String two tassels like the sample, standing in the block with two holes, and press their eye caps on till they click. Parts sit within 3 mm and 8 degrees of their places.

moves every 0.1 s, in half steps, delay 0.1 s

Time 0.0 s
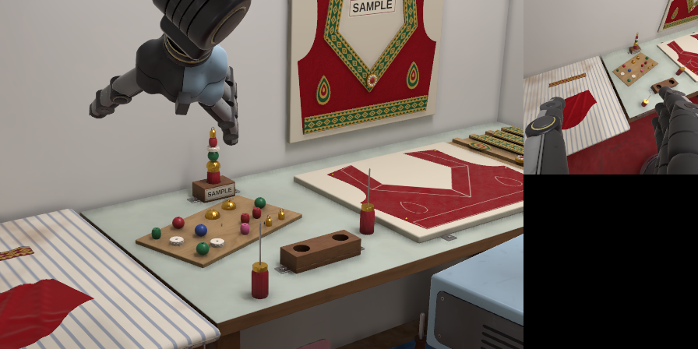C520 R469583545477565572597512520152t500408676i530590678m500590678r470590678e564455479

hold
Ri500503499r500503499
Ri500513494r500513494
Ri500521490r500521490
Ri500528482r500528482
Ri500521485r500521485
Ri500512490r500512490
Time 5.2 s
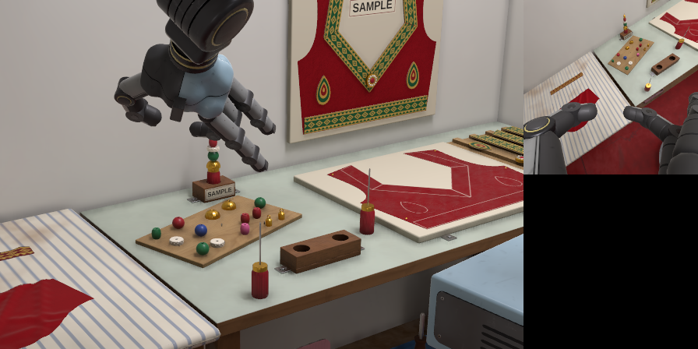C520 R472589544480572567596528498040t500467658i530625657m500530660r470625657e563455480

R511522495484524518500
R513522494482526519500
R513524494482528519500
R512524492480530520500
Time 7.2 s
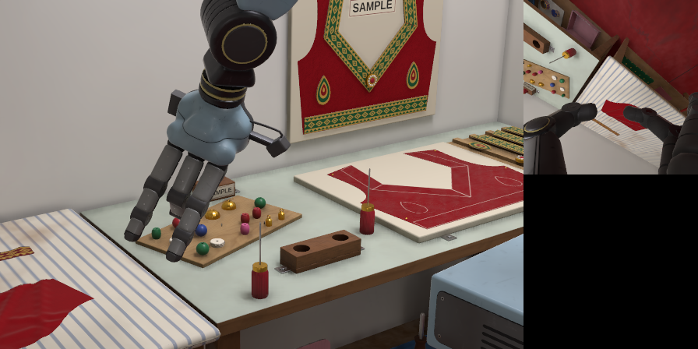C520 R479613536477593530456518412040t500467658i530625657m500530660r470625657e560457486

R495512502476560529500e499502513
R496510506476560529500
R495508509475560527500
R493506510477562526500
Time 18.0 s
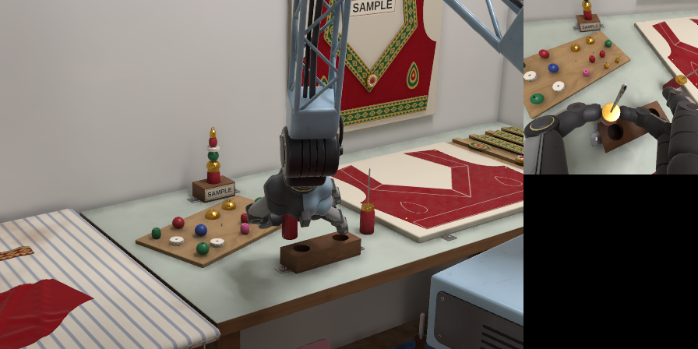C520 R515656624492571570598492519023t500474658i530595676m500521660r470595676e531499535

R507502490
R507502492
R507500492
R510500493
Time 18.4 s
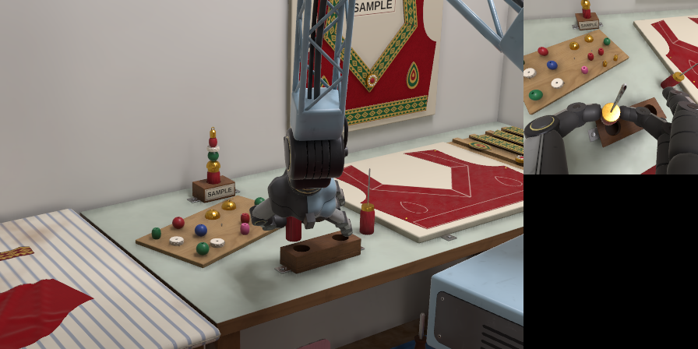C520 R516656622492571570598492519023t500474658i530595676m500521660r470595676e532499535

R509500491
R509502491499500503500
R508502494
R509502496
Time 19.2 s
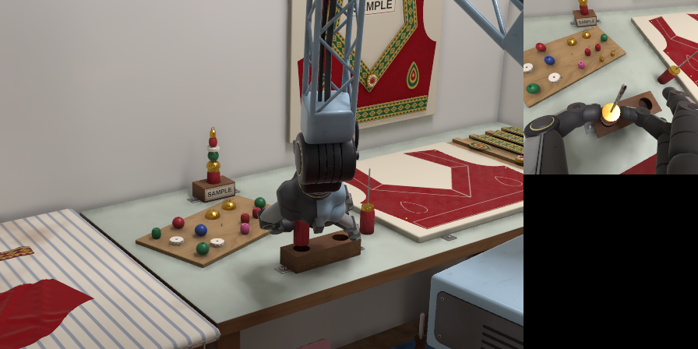C520 R520658619491571570598494519023t500474658i530595676m500521660r470595676e534498537

R501512497
R502512499
R501510502
R500510500
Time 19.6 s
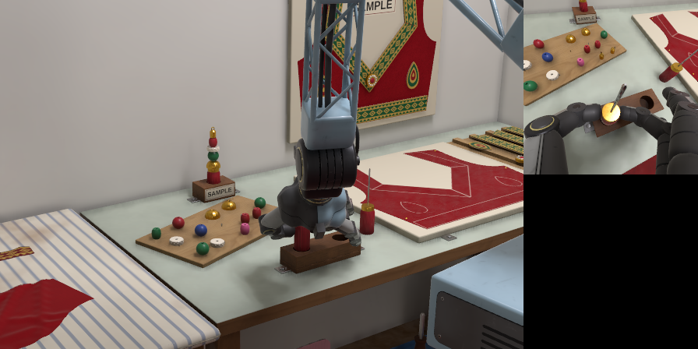C520 R520660619491571570598494519023t500474658i530595676m500521660r470595676e534500539

R500510500
R502510499
R502510499
R500510500
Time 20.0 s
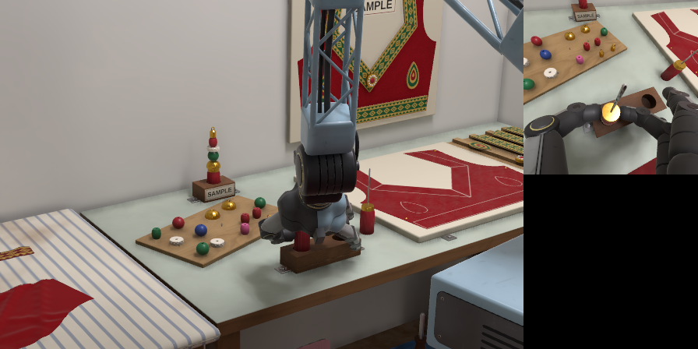C520 R520662619491571570598494519023t500474658i530595676m500521660r470595676e533502540

R500512500
R500512500
R500510500
R500510500
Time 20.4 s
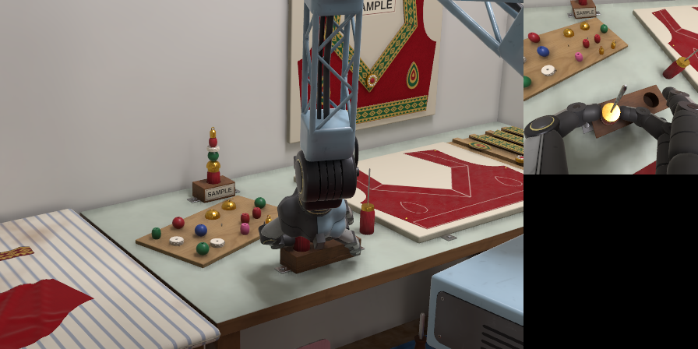C520 R520665619491571570598494519023t500474658i530595676m500521660r470595676e532504541

R500510500e492510501
R500508500
R500500500
hold
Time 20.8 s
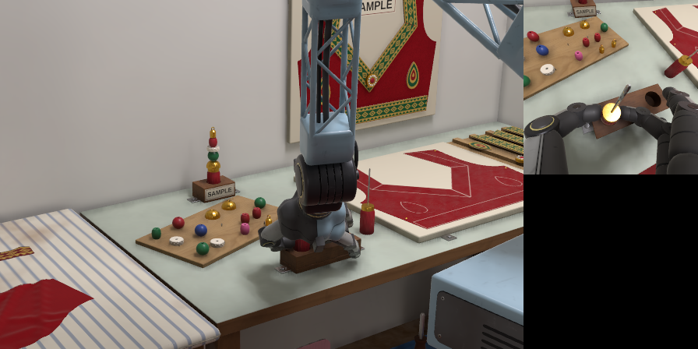C520 R520666619491571570598494519023t500475657i530595676m500521660r470595676e532505541

hold
hold
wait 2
R502498499t500503499m500494498
Rt500501500m500499500
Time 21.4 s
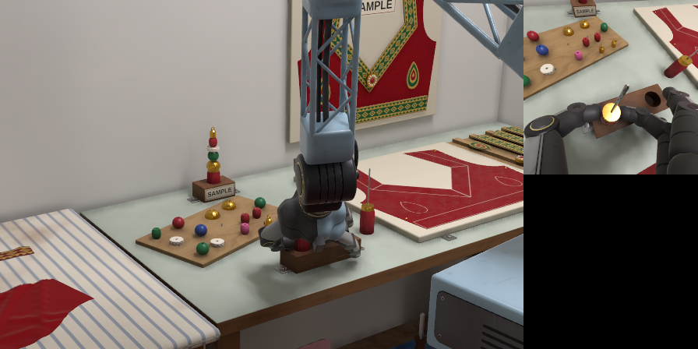C520 R520665619491571570598494519023t500475657i530595676m500521660r470595676e532505541

Rt500499500m500501500
hold
Rt500499499m500500499
Rt500499499m500501499
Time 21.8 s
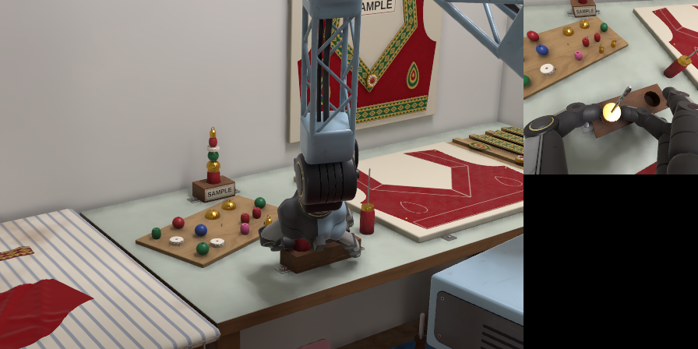C520 R520665619491571570598494519026t500473658i530595676m500523660r470595676e532504541

Rt500496500m500503500
Rt500496500m500503500
R499494503t500498500i500502499m500502500r500502499
R495474509496498500500t500499500i500514493m500503500r500514493
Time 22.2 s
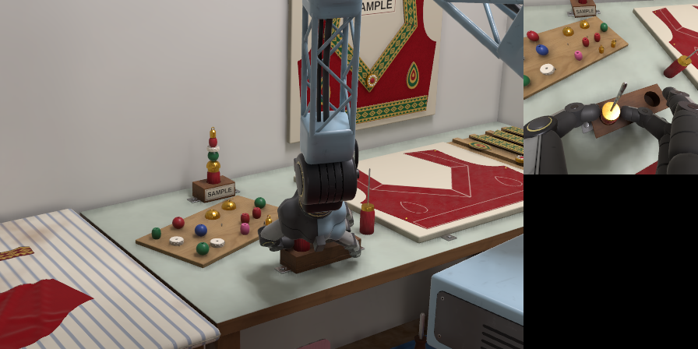C520 R520665619491571570598494519031t500471657i530595676m500525660r470595676e532504541

R489452520492498497500i500520489m500502500r500520489
R476446548484496494500t500500501i500520488r500520488
R458454572477494493500i500515489r500515489
R448472589474492492500i500511491r500511491
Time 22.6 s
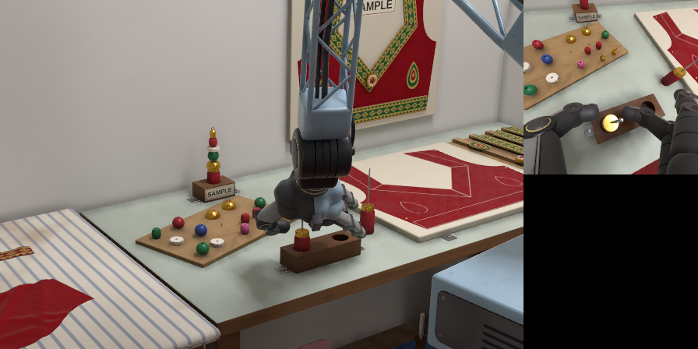C520 R517658624491575566597493521034t500470657i530613667m500527660r470613667e534498538

R447486592474490492500
R447498592474490492500i500505496r500505496
R449504591474492492500
R449510587474492492500
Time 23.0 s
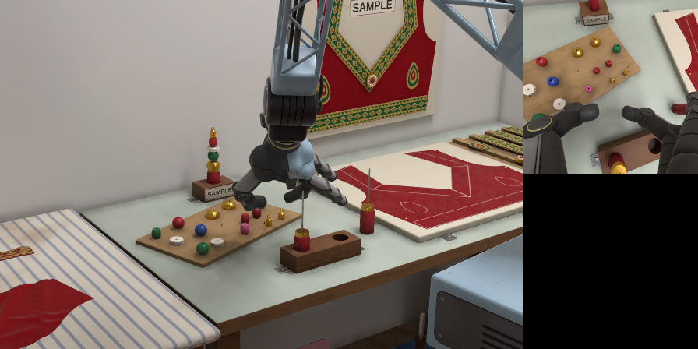C520 R505654645493588548595492529034t500470658i530624657m500527660r470624657e525509538

R454516582477494493500
R457518581482494495500
R457520579489496496500
R453522580495496498500
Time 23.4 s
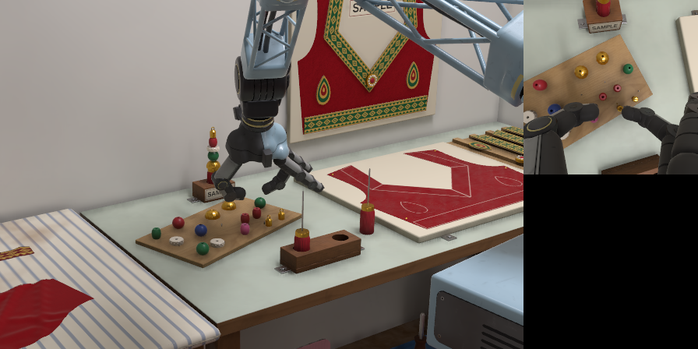C520 R496658662497594533593491535034t500470658i530625657m500527660r470625657e521529547

R454526578498498501500
R459526575
R464524567
R468520552
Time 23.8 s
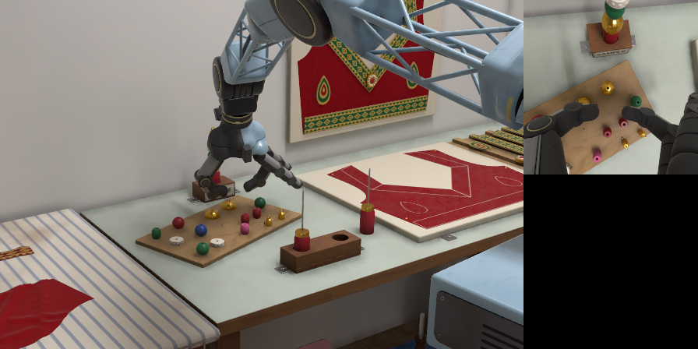C520 R487663678497595531593491536034t500470658i530625657m500527660r470625657e523551558

R479514536
R489506520
hold
R498500501
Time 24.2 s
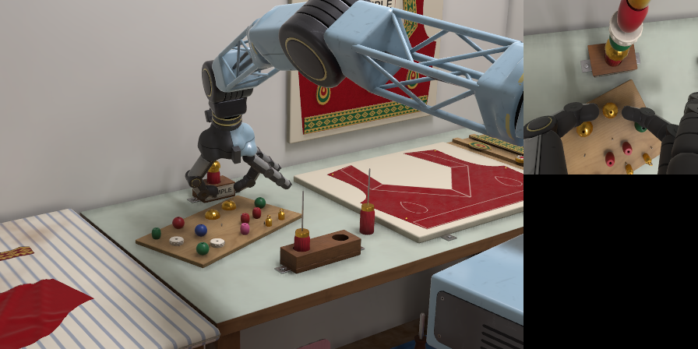C520 R483665684497595531593491536034t500470658i530625657m500527660r470625657e526560562

hold
R500500500500500500500
hold
hold
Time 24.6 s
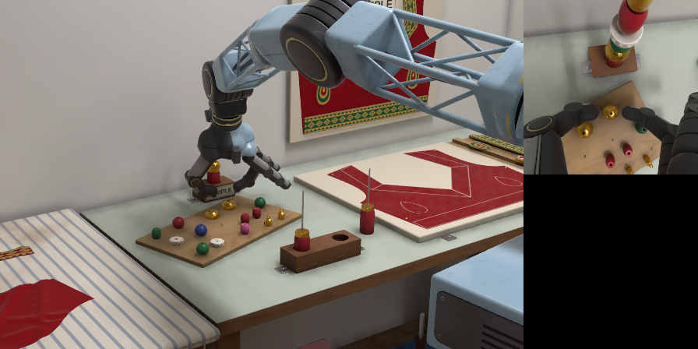C520 R483666684496595532593491536034t500470658i530625657m500527660r470625657e526560562

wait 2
R502502499
R505504496
R507506492
R507506492
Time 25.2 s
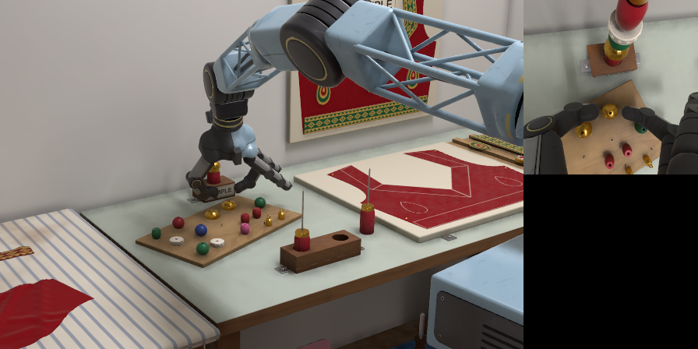C520 R483666684496595532593491536034t500470658i530625657m500527660r470625657e526560562

R506508495
R505508496
R503510497
R502510499
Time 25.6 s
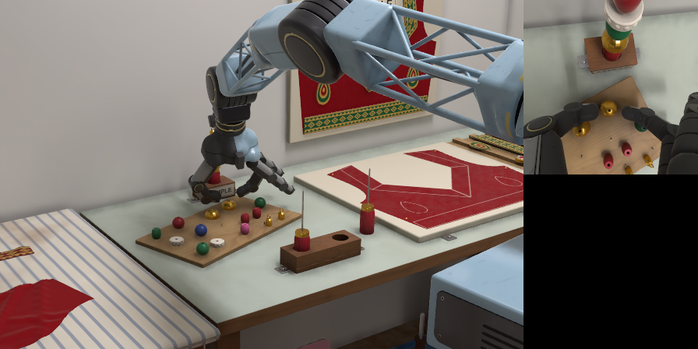C520 R484668683496595532593492536034t500470658i530625657m500527660r470625657e525558561

R502512499
R502510499
R501510497
R502510499
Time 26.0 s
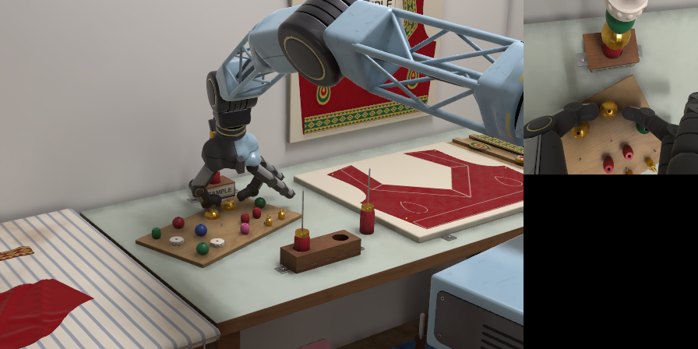C520 R485670683497595532593491536034t500470658i530625657m500527660r470625657e525559561

R500512500
R500512500
R500510500
R502498499
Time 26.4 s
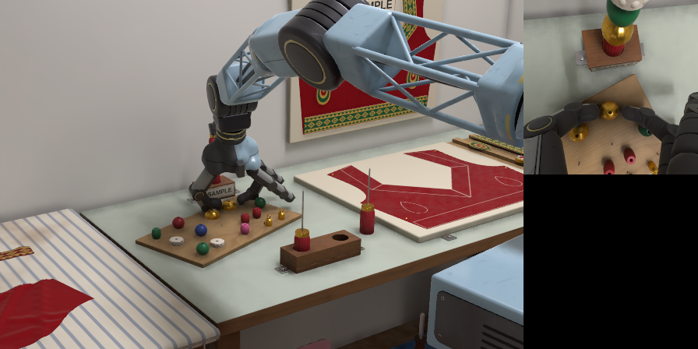C520 R485672682496595532593492536033t500470657i530625657m500527660r470625657e525561561

hold
R500498500
hold
hold
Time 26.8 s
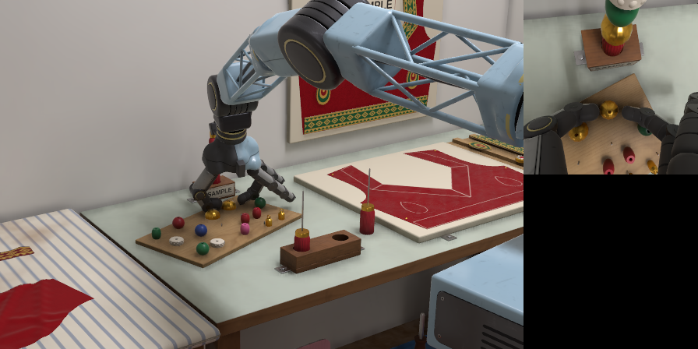C520 R485672682497595532593491536034t500470658i530625657m500527660r470625657e525560561

hold
Rt500503500m500497500
Rt500505500m500495500
hold
Rt500504500m500495500
Rt500503500m500495500
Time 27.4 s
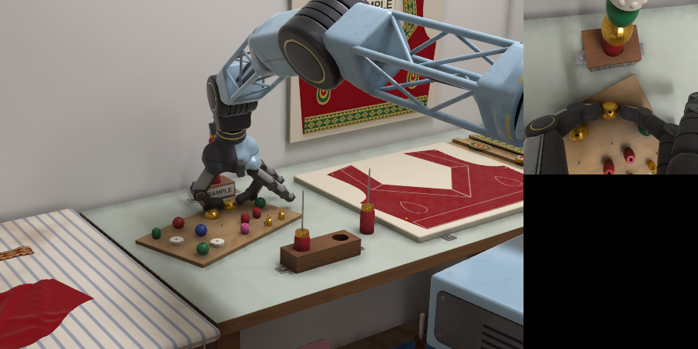C520 R485672682497595532593491536025t500474658i530625657m500523660r470625657e525561561

Rt500503500m500495500
Rt500498500m500499500
Rt500500499i500499501m500497498r500499501
Rt500502498i500496503m500494497r500496503
Rt500504497i500491507m500493496r500491507
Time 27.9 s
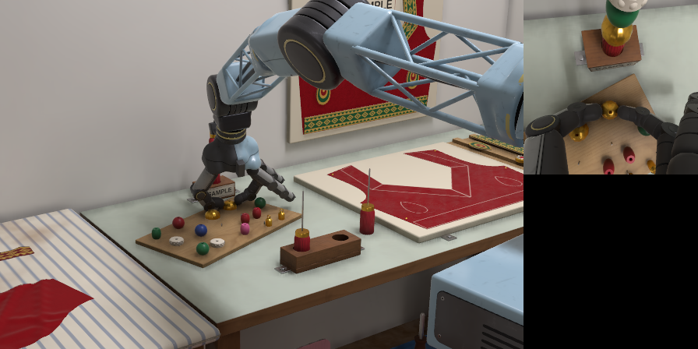C520 R485672682497595532593491536023t500474658i530624658m500520660r470624658e525560561

R500498500t500504498i500492507r500492507
R500494500t500506498i500492506m500492497r500492506
R503484497i500492506r500492506
R509470485i500492506r500492506
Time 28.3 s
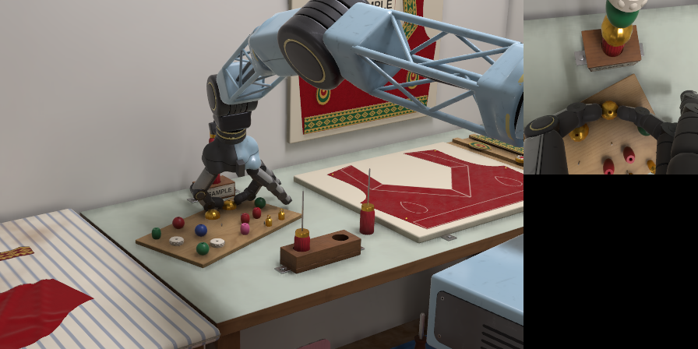C520 R485671682497595532593491536022t500474658i530615665m500520660r470615665e525559561

R518456468i500492505r500492505
R529446447i500493505m500491496r500493505
R538444433i500497502r500497502
R541442426i500497502r500497502
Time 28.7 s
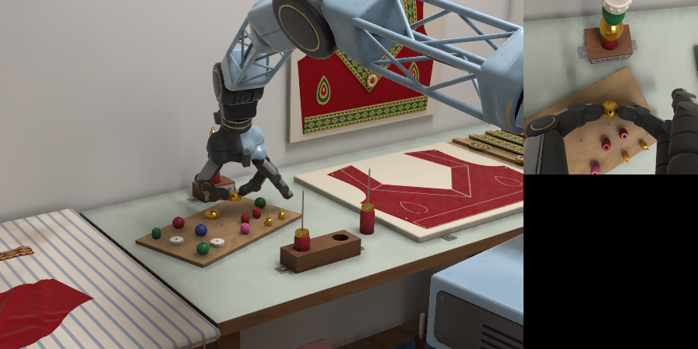C520 R489662674496595532593492536022t500475658i530606671m500520660r470606671e522539553

R542442424i500502499r500502499
R544444423
R543446421
R545448420
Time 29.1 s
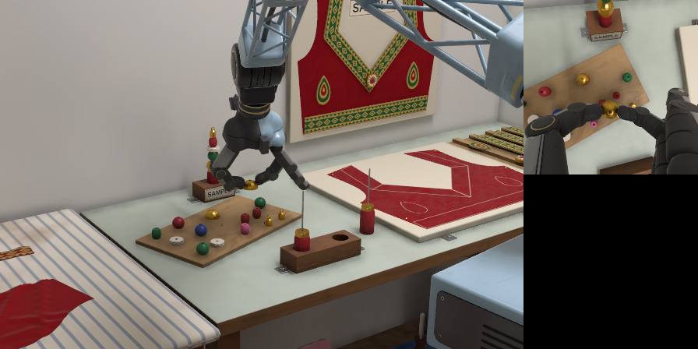C520 R497652660496594532593492536022t500475658i530604673m500520660r470604673e523521545

R547452420
R547454420
R547458420
R545466420
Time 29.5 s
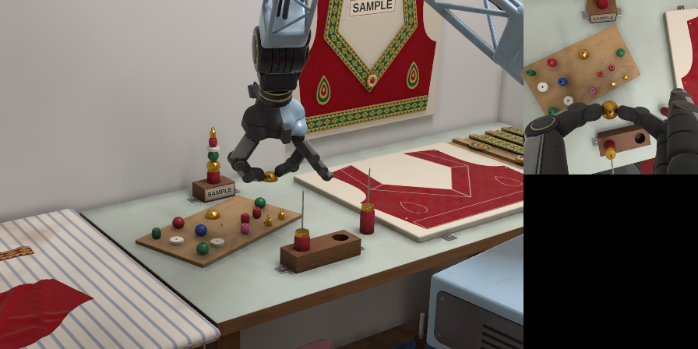C520 R507641644496595532593492536022t500475658i530606671m500520660r470606671e528502534

R540476429499500498500
R532486448
R520494467
R512498483
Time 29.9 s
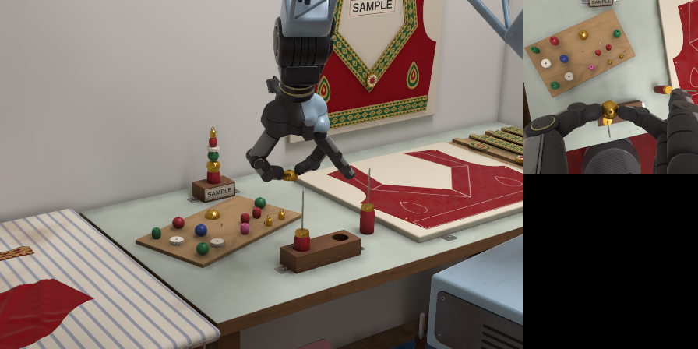C520 R515636629496594533593492536022t500475658i530606671m500520660r470606671e533489525

R506500493
hold
hold
hold
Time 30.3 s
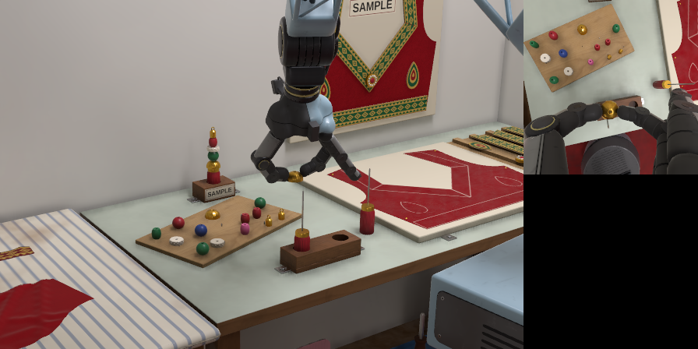C520 R517636626496595532593491536022t500475658i530606671m500520660r470606671e534488524

hold
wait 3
R501500497
R504500494
R504498489
